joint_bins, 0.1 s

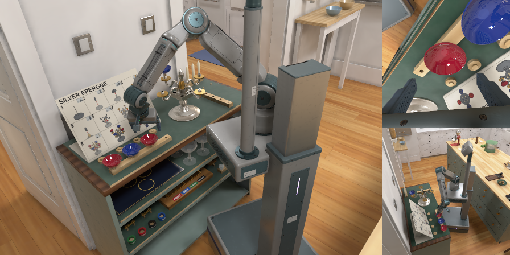R joints -48 42 44 104 -58 67 142, 233 466 130, 38 -15 -91, 35 94 0, 94. Torso joints 549. Base. Camera -856 610 839, 79 -25 -55, -34 -94 -7

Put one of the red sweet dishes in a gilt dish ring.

128 129 128 127 128 128 128 217 128 128 128 128
